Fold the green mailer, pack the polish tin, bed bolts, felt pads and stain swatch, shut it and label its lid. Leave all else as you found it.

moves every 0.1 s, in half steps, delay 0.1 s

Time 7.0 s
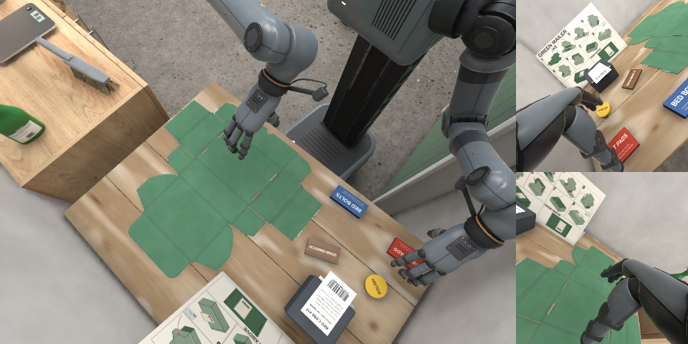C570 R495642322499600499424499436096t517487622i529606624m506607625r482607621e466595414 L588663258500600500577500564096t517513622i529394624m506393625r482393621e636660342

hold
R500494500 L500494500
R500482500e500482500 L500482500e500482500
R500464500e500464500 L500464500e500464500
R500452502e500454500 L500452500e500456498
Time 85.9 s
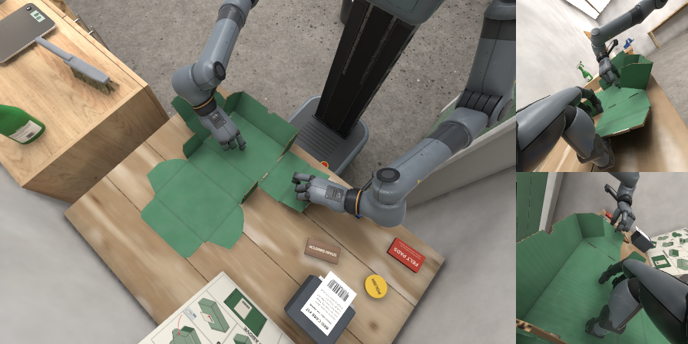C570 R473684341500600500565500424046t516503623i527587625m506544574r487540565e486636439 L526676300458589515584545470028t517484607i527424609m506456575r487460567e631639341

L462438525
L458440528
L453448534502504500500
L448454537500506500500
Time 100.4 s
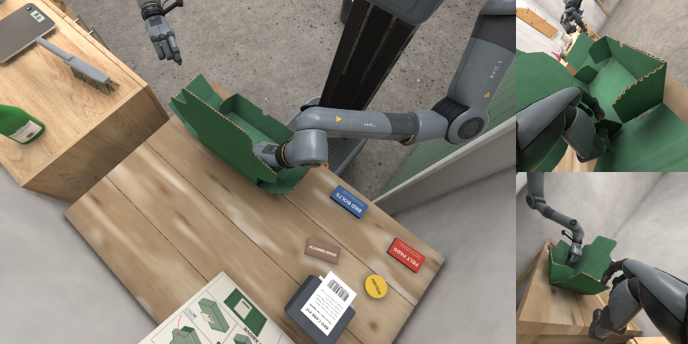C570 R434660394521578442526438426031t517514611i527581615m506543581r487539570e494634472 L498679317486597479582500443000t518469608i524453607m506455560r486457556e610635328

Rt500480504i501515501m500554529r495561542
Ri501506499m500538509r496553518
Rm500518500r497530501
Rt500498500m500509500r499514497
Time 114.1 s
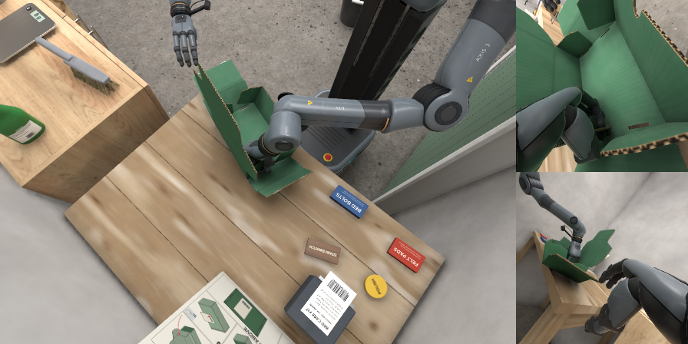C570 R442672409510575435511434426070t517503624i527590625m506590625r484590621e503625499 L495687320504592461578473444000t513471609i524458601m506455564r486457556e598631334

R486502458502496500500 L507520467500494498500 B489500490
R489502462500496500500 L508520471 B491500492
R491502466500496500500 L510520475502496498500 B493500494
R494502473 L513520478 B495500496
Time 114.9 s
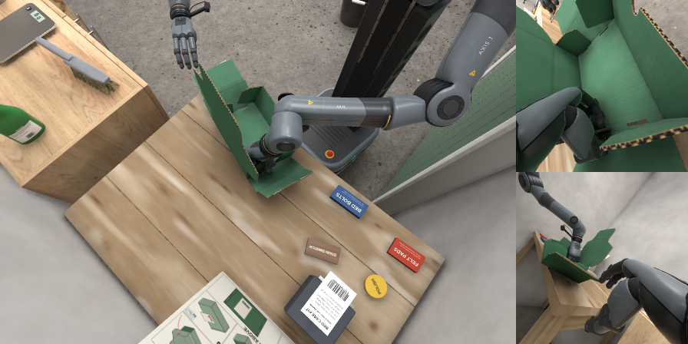C570 R443672407511575435512434426070t517503624i527590625m506590625r484590621e504626497 L496687319504592460579472445000t512471609i524458601m506455564r486456556e598629336

R499500492 L518530490
L518532490
L516534490
hold
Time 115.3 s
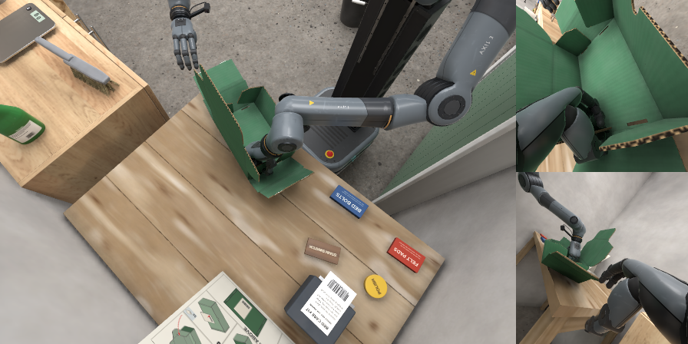C570 R443672406511575435512434426070t517503624i527590625m506590625r484590621e504626496 L497687319504592460579473445000t512471609i524458601m506455564r486456556e599629336

hold
R508460499t500504500i500495500m500494500r501494500 B500500500
R520422499504500503500t500510500i499489500m500489500r501488500 L516534490
R535416479517496508500t500511500i499488500m500488500r501488500
R550434451530492516500t500510500i499489500m500488500r501488500
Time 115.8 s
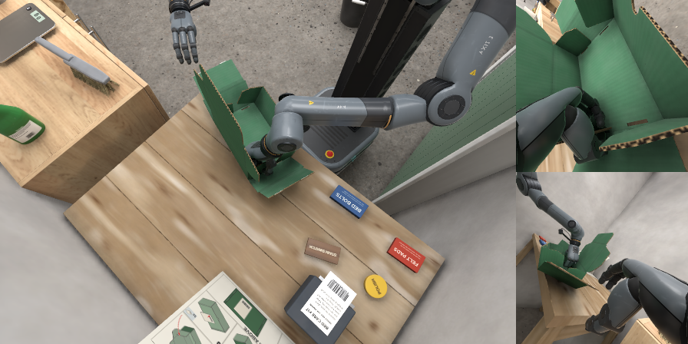C570 R446661406509577437514436424057t517509624i527582625m506582625r484582621e505622504 L497687319504591460579472445000t512471609i524458601m506455564r486456556e599629336

R559452428537490522500t500509500i499488500m500488500r501488500e460430529
R565468416543490526500t500509500i500495500m500495500r500495500e443426504 L515536492
R563480412543488526500t500510500i499494500m500495500r500495500
R559488411539488526500t500503499i500496499
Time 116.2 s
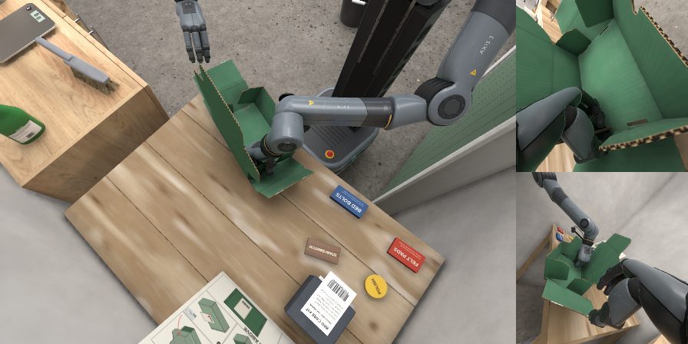C570 R457652395500591459526460412036t517519624i526571625m506571625r485571621e497610507 L497687319504591460579472445000t512471609i524458601m506455564r486456556e599629336

R553502411533488527500t501511497i499489498m500493499
R550518408527486524500t500501500i500499500m500499500
R543536411521484521500t500509498i500497499m500498499
R535554422516486518500t499497501i500504501m500502500
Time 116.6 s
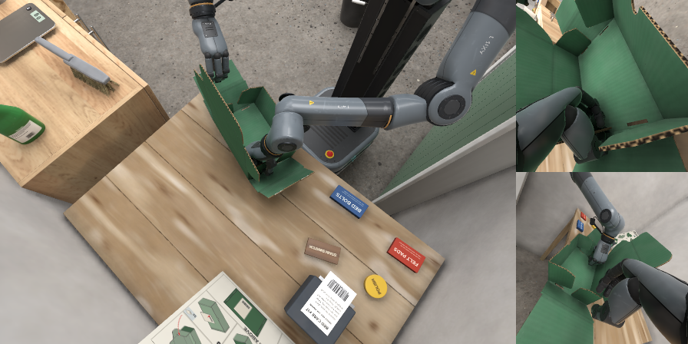C570 R468653377485597482540489409021t518528622i525564624m506566624r485569621e486608492 L497687319504591460579472445000t512471609i524458601m506455564r486456556e599629336

R518576448508492511500t499498501
R502590474
R493580489502498500500
R493560495
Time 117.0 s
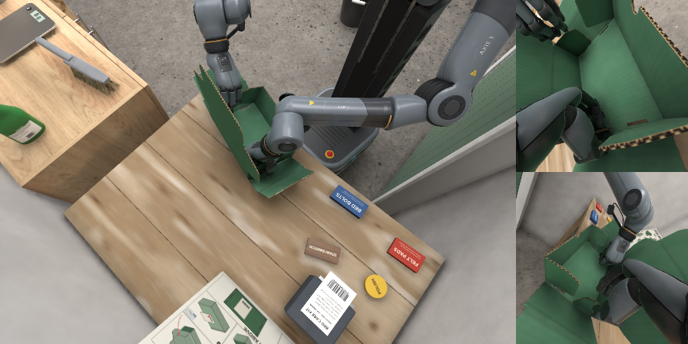C570 R472667366477597488546500411025t517526624i525567625m506568624r485569621e486615479 L497687319504591460579472445000t512471609i524458601m506455564r486456556e599629336

R497534495500500500500
hold
hold
R497502495
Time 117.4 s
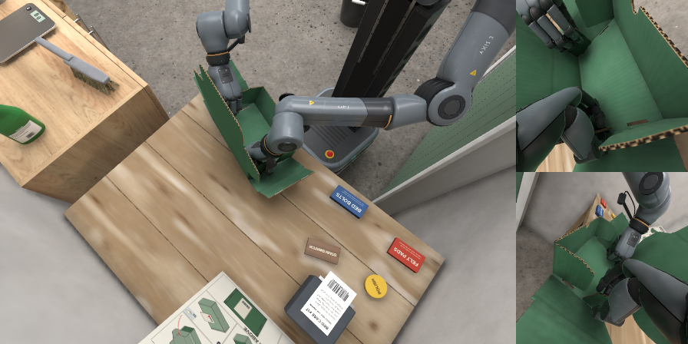C570 R472675366477597488547500412026t516525624i525567625m506568624r485569621e488617477 L497687319504591460579472445000t512471609i524458601m506455564r486457556e599629336

Rt500504500i500497500m500498501r500498500
Rt500506500i500495500m500496501r500496500
Rt500506500m500495500r500496500
Rt500506500i500495500m500494500r500496500
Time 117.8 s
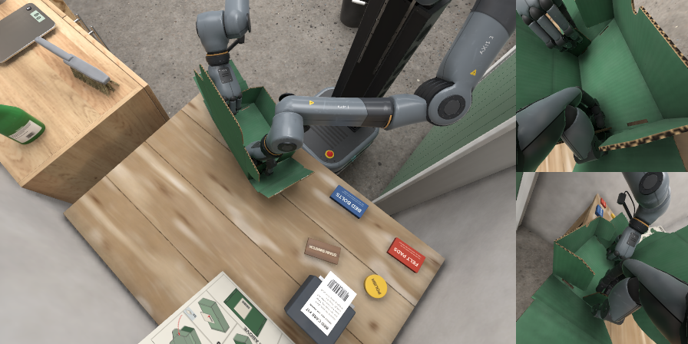C570 R472675366477597488547500412019t516529624i525564625m506566625r486566621e488617477 L497687319504591460579472445000t512471609i524458601m506455564r486457556e599629336

Rt500505500i500495500m500494500r500496500
Rt500505500i500495500m500495500r500496500
Rt500505500i499495500m500494500r500496500
Rt500505500i499495500m500494500r500496500
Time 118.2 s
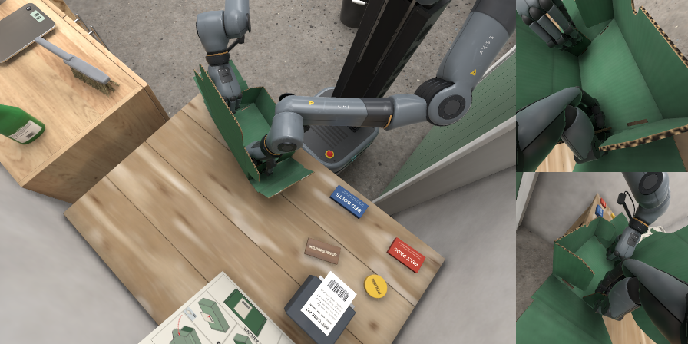C570 R472675366477597488547500412006t517536624i524558625m506558625r486561621e488617477 L497687319504591460579472445000t512471609i524458601m506455564r486457556e599629336

Rt500505500i499494500m500494500r500495500
Rt500503499i500497499m500498499r500495500
Rt501507497i500496498m500497498r501492500
Rt502516493i499492496m500495496
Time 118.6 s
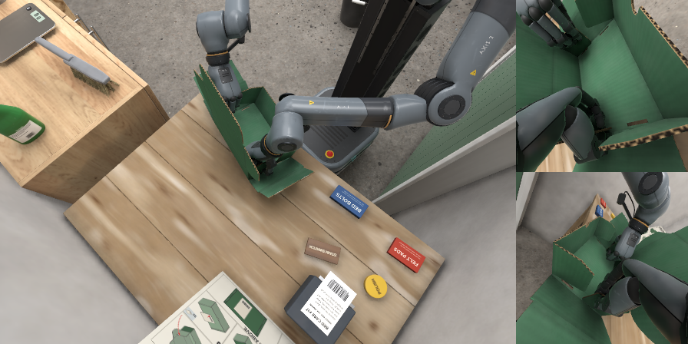C570 R472675366477597488547500412000t516538624i524555625m506556626r487557621e488617477 L497687319504591460579472445000t512471609i524458601m506455564r486456556e599629336

Rt503523490i499488495m500493496r500496498
Rr500494497
Rm500493497
Rr500495498 L513534492
L513526494
L513518496
L511516495
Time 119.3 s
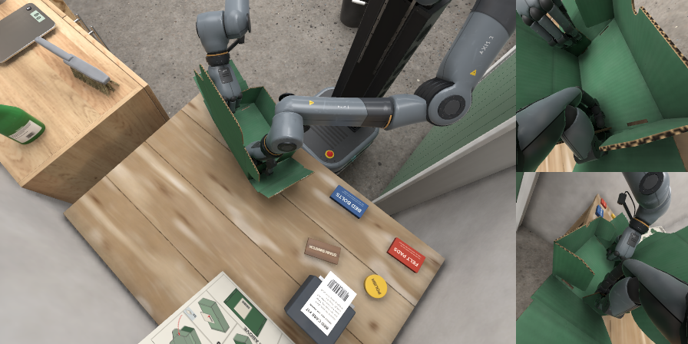C570 R472675366477597488547500412000t516540623i524554624m506555625r487556621e488617477 L497687319505591460579472445000t512471609i524458601m506455564r486456556e599629336

hold
R493502493500498500500 L509516495502494500500
R488502486500494500500 L505516495502490500500
R484502484500492500500 L503516496502490500500
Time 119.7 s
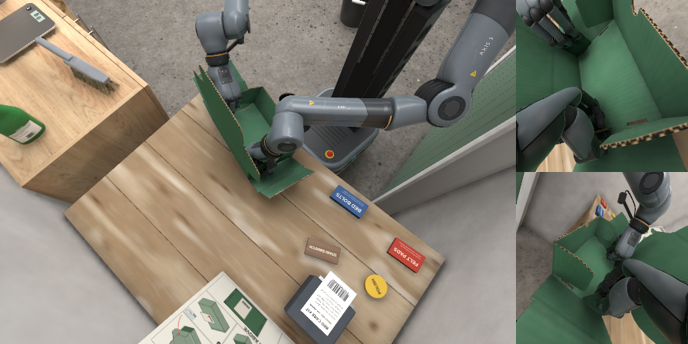C570 R471675365477597488548500412000t516540623i524554624m506555625r487556621e487617477 L497687319505591460580472447000t512471610i524458602m506455564r486456556e599629336

R484502484500490500500 L501516496502490500500
R484502484500490500500 L501516496504490501500
R486502484500492500500 L498516498502490500500
R486502484500492500500 L498516498502490498500
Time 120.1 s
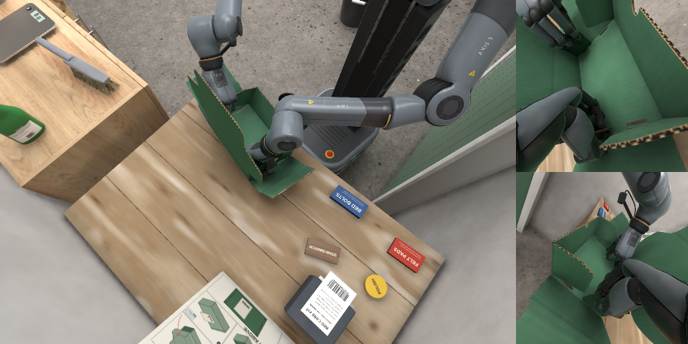C570 R468675362478597486554500416000t516540623i524554624m506555624r487555621e486616472 L497687318508592461583472452000t512471610i524458602m506455564r486456556e599630337

R484502484500492500500 L496516499502490498500
R484502482500490500500t504521491m500495498 L496516499502490500500
R486502482500490498500 L496516497502490500500
R485502480500490500500 L496516497502490500500
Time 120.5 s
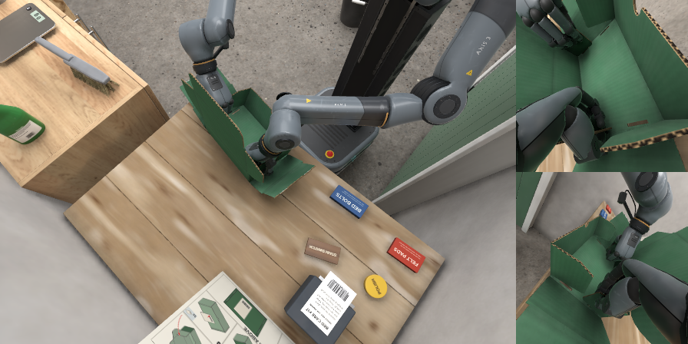C570 R465675360479597485560501420000t517540623i524554624m506554624r487554621e485615468 L496687318511592461587472458000t512471610i524458602m506455564r486457556e597630338

R484502482500490500500 L496516497502490500500
R484502482500490500500 L496516497502490500500
R486502484498492500500 L496516497502490498500
R492502487
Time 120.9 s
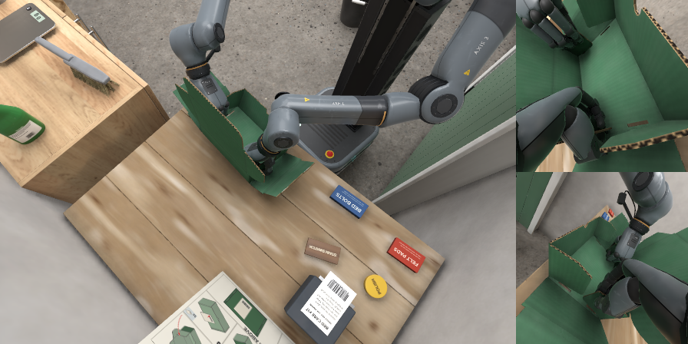C570 R462675357480597484565501424000t517540623i524555625m506554624r487552620e484614462 L495687318513592462589472465000t512471610i524458602m506455564r486456556e596630339

R497504493500498500500
hold
Rt502521491i499487494
hold
L498522498
L500526498
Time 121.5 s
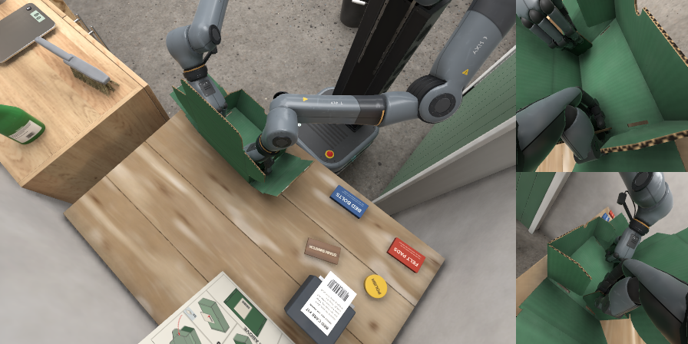C570 R461675355481597482567500426000t517540623i524555624m506554624r487552620e484613460 L495687318515592463590472467000t512471610i524458602m506455564r486456556e596630339

L500528498
L500530498
hold
L500532498
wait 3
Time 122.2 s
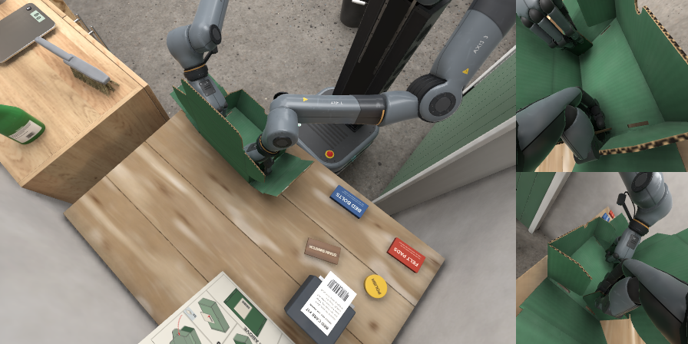C570 R461675356480596482567500426000t517540623i524555624m506553624r487552620e484613460 L495688318514592463590473467000t512471609i524459601m506455564r486457556e595630339

R497506495
R497512495
R499516496
R499518496
R499522496
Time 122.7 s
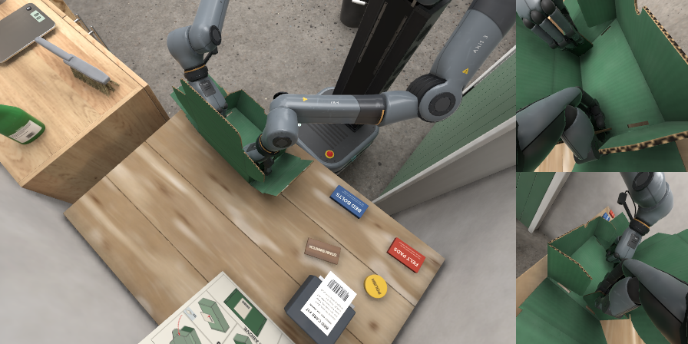C570 R461676356480596482567500426000t517540623i524555624m506553624r487551620e484614460 L495688318514592463590473467000t512471609i524459601m506455564r486457556e595630339

hold
Rm500497499 L500532498
L500534498
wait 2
L500530498
R499522496 L500520498
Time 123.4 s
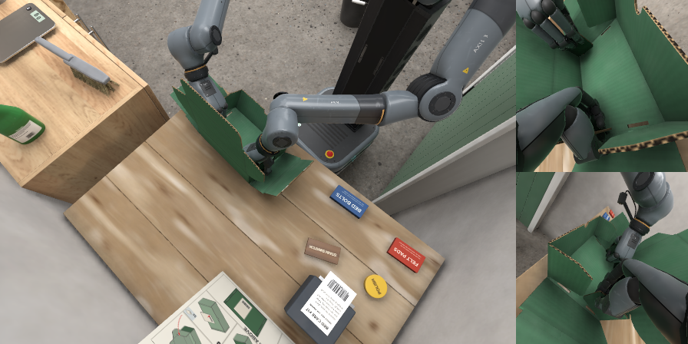C570 R461676356480596482567500425000t517540623i524555624m506553624r487551620e484614460 L495688318514592462590473467000t512471609i524459601m506455564r486457556e595630339

L500514498
L500510498
L500508498
L498508498
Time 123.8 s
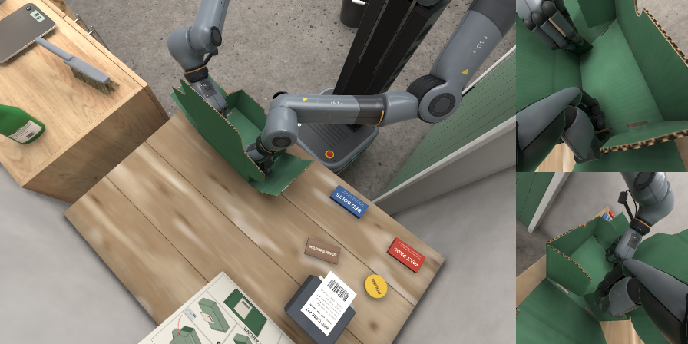C570 R462676355480596482567499426000t517541623i524556624m506553624r487551620e484614460 L495687318515592463590472467000t512471610i524458602m506455564r486456556e595630339

R496520501 L496506499
L493506503
L489506505
L485506508
L482504510
L482504512
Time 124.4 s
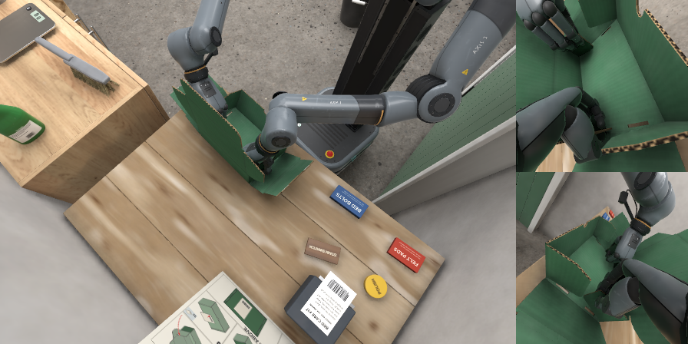C570 R462676355480596482567500426000t517541623i524556624m506553624r487551620e484614460 L495687318515592463590472467000t512471610i524459602m506455564r486457556e595630339

R497520504t501520492i499485494m500499499 L480504513
L478502513
L482502512
L487504508
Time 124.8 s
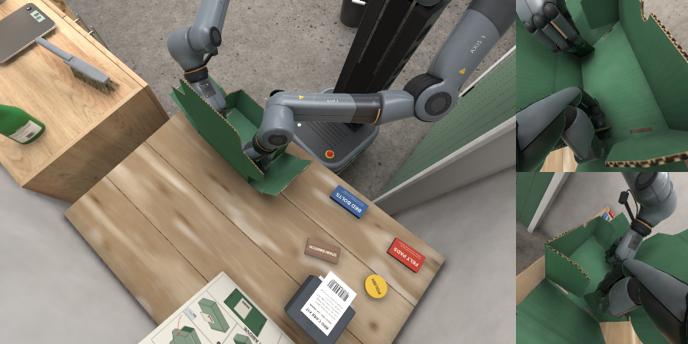C570 R461676355480596482567499426000t517541623i524556625m506553624r487551620e484614460 L492687320515592464590472467000t513471611i524458603m506455564r486457556e592630340

L491504505t507476487i500507496
hold
R498520502
R498518502t500510496i499492497 L493504503
R495516505t499500500i500499500m500499500 L496504501
R493512507t500499500i500501500m500501500r500501500
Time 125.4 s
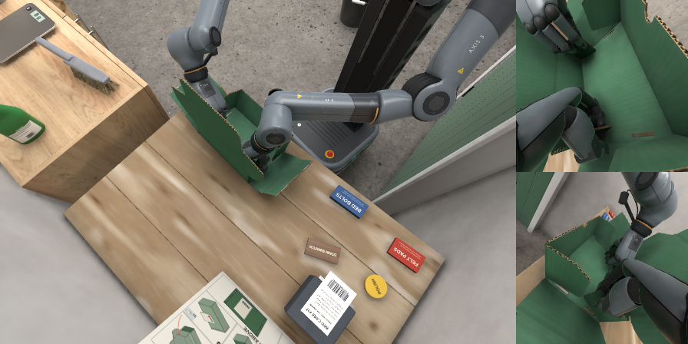C570 R461676355481596482567499425000t517541623i524556625m506554624r487551620e484614460 L492687320515592464590472468000t513472611i524458603m506455564r486457556e592630340

R490506511t500498500i500501500m500502500r500502500
R492476513t501498500i500502500m500503500r500503500
R498434516502500500500t500498500i500502500m500503500r500504500
R493410523501502496500t500491500i501509499m500509500r499511501
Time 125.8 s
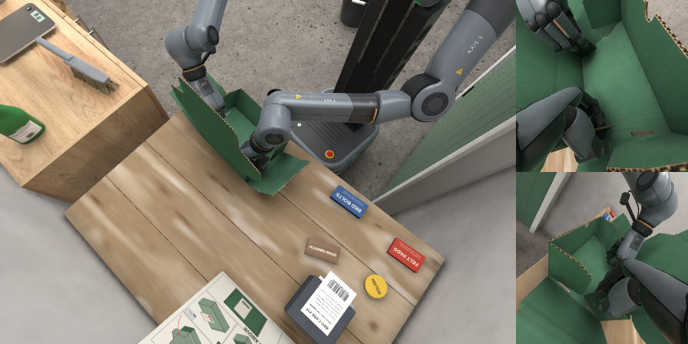C570 R460675357481597483567500426002t517538623i525559625m506556624r487553619e484613462 L491687320515592464590472467000t513471611i524457603m506455564r486457556e592630340

R481412536497506490500t500486500i501512499m500512500r499511501
R462432553493512481500t500481500i502516500m500514500r499515501 L500506502
R444454567488516474500t500480500i502517500m500515500r499516501 L500508502
R434470577484518469500t500480500i502518500m500516500r498519501 L500510502
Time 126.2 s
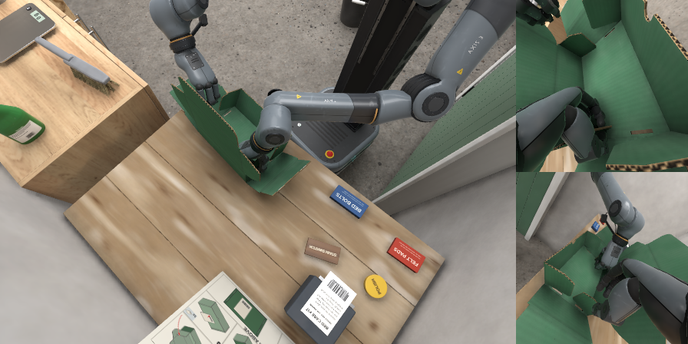C570 R456657364487597481563494423027t517526623i526571624m506567624r486565620e481608471 L491687320515592464590472467000t513471611i524457603m506455564r486457556e592630340

R434478579484518467500t500481500i502518500m500518501r498522500
R436490582484518469500t500482500i502518500m500520500r498518501e510498544
R441508585484518473500t500486501i501516500m500521500r498517499e512502540
R445524585483518477500t500490500i501509500r499512499e517512535 Lt506477488
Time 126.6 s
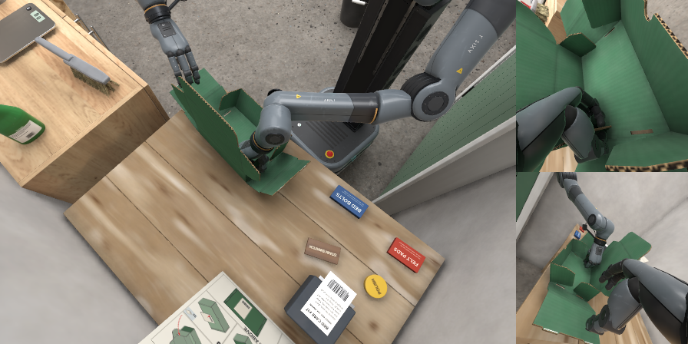C570 R442651383507595468546469417078t517500624i528596625m506592625r483592622e483607484 L491687320515592464590472467000t513471610i524457602m506455564r486457556e592630340

R449534586483516479500t500493500r499509499e517516525
R459550577484514482500
R473570561488512486500
R486574538493510493500
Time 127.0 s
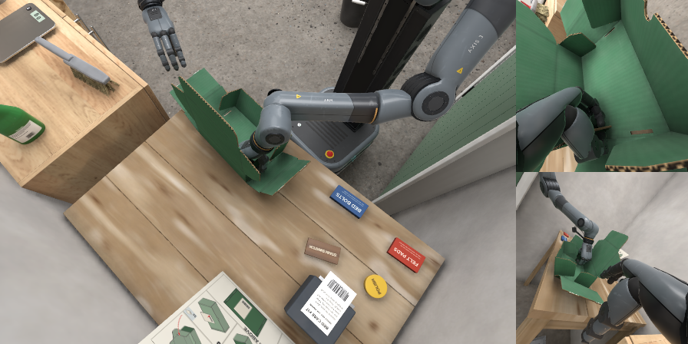C570 R434658399515589456532454417095t517491623i529603625m506603625r482602621e486610488 L491687320515592464590472467000t513471610i524457602m506455564r486457556e592630340

R497564518496508497500
R501542506
R502520502
R500506500
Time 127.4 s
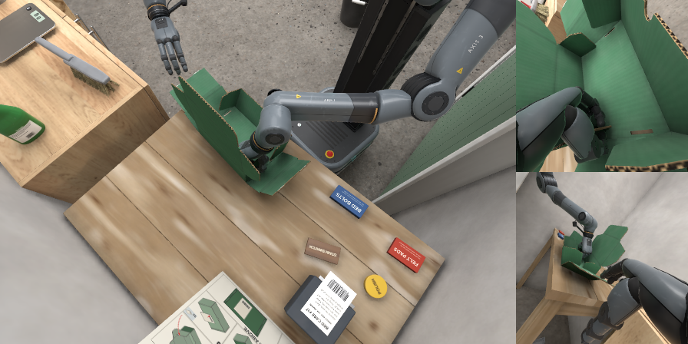C570 R432671405516586451526449418095t517491623i529602625m506603625r482603621e489616485 L491687320515592464590472467000t513471610i524457602m506455564r486457556e592630340

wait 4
R498500500
hold
hold
hold
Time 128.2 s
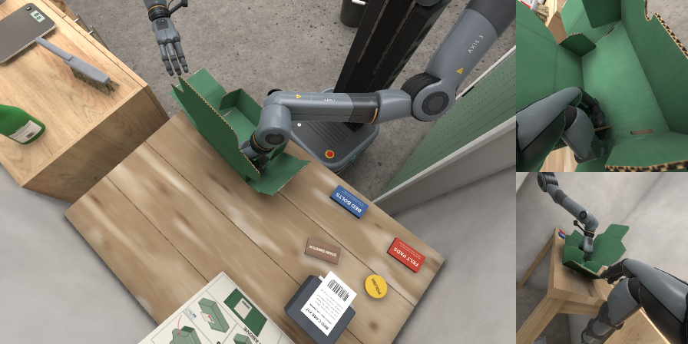C570 R432671405516586452526449418095t517491623i529602625m506603625r482603621e489616485 L491687320515592464590472467000t513471610i524457602m506455564r486457556e592630340

L500512500
L500518500
L502522500
L502526500
L502528500
